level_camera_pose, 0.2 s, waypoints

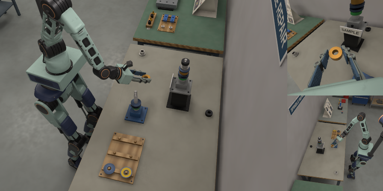R 6 1026 982, 73 56 40, 49 -3 -87, 47. Base. Camera 2061, 0 77 64, 100 0 0
R502757496573556540549497413047 B500500500

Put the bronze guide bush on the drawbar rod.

R497748486573556539549498413037
